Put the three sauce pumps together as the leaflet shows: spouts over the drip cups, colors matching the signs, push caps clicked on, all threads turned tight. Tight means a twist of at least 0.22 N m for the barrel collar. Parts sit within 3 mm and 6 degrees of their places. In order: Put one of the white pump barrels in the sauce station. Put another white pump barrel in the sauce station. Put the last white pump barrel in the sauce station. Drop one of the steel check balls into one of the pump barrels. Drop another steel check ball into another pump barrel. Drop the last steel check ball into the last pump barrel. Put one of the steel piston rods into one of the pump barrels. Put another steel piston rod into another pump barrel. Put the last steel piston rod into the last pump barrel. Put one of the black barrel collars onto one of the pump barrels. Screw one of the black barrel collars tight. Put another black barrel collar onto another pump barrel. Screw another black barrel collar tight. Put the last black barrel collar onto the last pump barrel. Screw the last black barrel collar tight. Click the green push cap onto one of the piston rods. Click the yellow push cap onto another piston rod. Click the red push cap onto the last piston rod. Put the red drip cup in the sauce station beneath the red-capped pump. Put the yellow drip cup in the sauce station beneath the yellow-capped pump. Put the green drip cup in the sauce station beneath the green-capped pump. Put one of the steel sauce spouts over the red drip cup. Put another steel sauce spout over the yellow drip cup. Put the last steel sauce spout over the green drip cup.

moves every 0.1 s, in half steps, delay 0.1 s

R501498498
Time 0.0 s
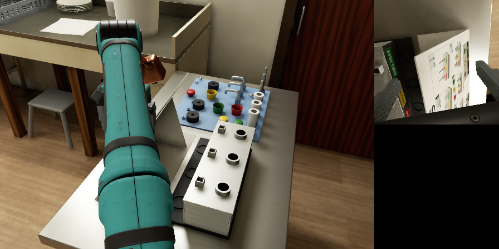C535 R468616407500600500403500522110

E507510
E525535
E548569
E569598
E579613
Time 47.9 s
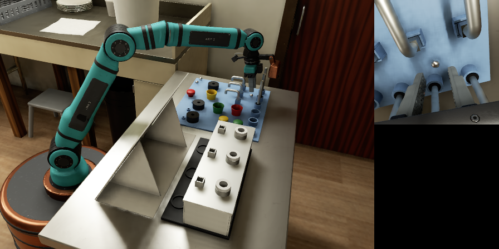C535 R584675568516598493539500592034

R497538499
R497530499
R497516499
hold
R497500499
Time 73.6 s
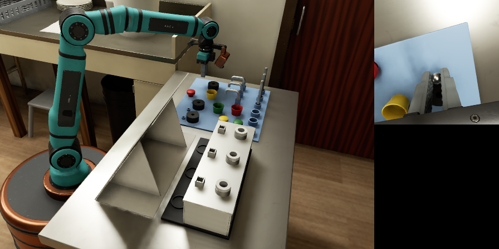C535 R529667585500600501537500593013

R520464367499498498500
R520466365
R520468365
R521470365498498501500
R521470365
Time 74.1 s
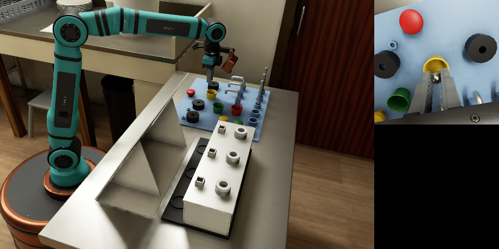C535 R534660557500600501536499593013

R521470365
R519468364
R519470364
R520470366499498498500
R520470366
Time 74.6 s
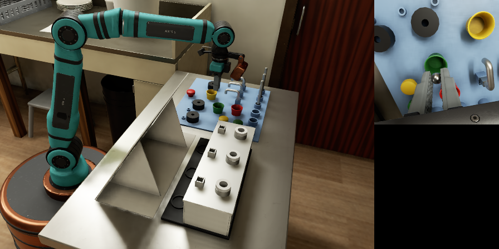C535 R539654529500600501535499594013

R520470366
R520468365
R520470365498498501500
R518470365
R519472367
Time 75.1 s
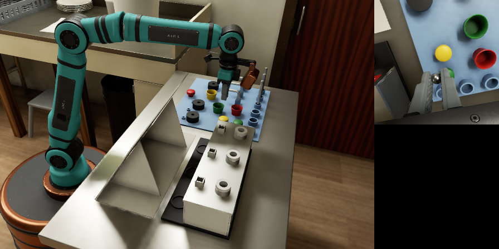C535 R543649503500600501534499594013

R520472367
R522476367
R520478365
R520486365500498500500
R518492368
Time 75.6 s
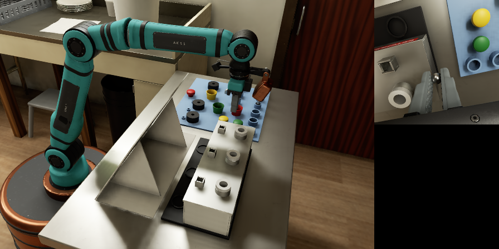C535 R548644475500600501534499594013

R517510388
R513524415
R506530451
R501526478
R498516494
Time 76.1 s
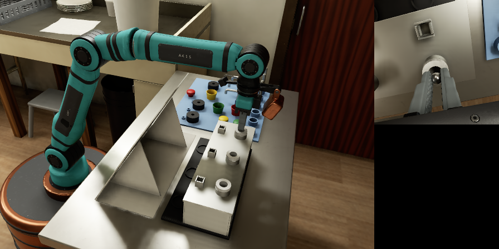C535 R551649458500600501533499594013

hold
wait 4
R499496503
R499496504
hold
hold
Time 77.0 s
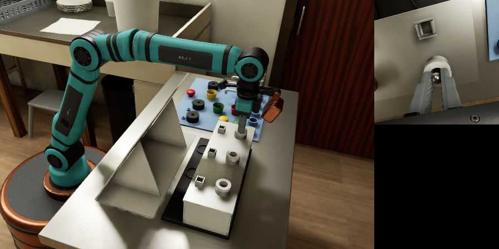C535 R551650458500600501533499594013

hold
R498498501500500500521
hold
hold
hold
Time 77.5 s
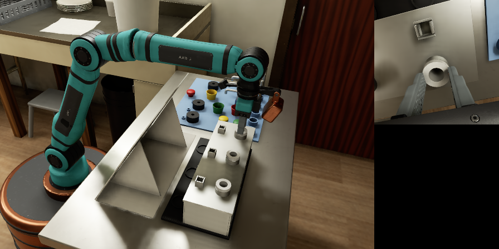C535 R551650458500600501533499594034

R498494501
R499482504
R502468512
R513454538
R526450567
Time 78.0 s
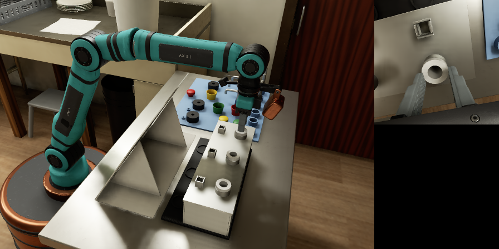C535 R552645461500600501533499594034

R538454597
R545466616
R549476627
R550484631
R552488630
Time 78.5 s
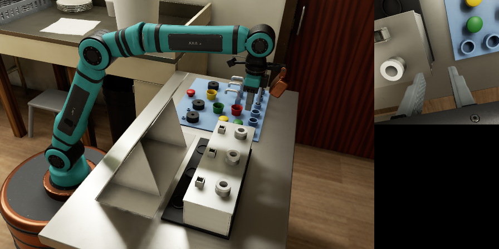C535 R561639483500600500533500594034

R551488628
R549490629
R549492629
R549494629500502500500
R551496628
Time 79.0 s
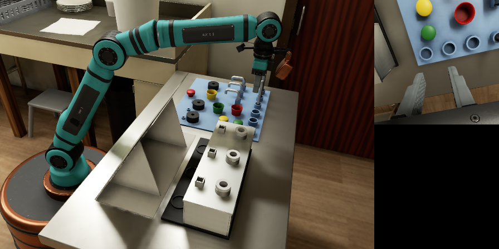C535 R574637514500600500533500594034

R552500628
R550504629
R548514623
R543522614
R533530586
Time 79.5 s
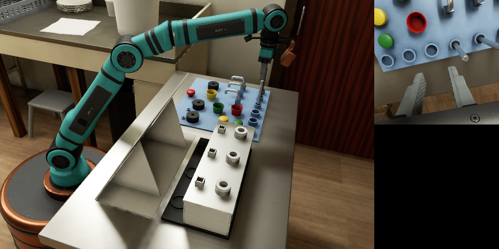C535 R584640538499600500534501594034

R520532556
R508520527
R502510510
hold
hold
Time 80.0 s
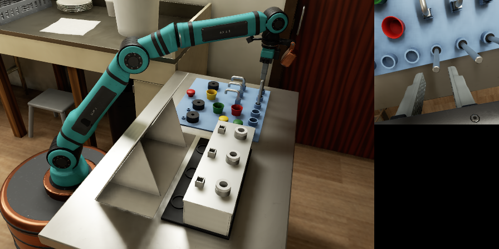C535 R587644545499600500534500594034

hold
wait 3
R496496495
hold
hold
hold
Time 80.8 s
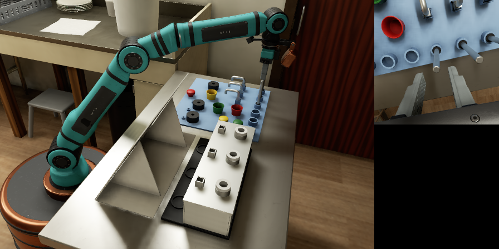C535 R587644545500600500534500594034

hold
R496516499
R496536499
R496554499
R496560499
R496554499
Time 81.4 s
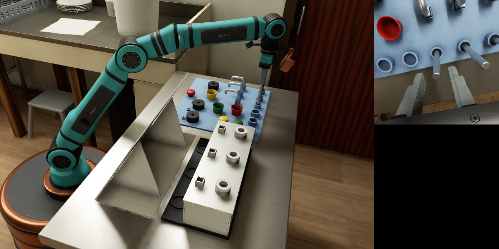C535 R586653545499600500534500594034

R497544499
R497526499
hold
hold
R497498499499500498466
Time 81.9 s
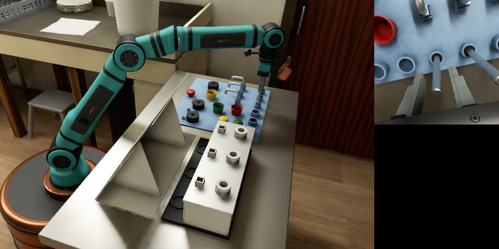C535 R586659545500600500534500594034

hold
hold
hold
R497494499
R497480499
R497462499
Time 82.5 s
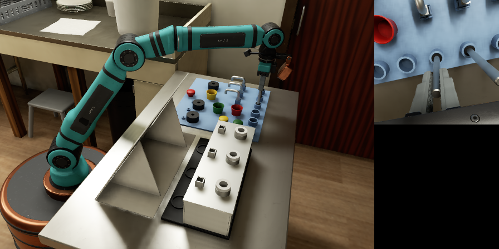C535 R586658545500600500534500594011

R497440499
R495426493
R487418471
R475416443
R464422411
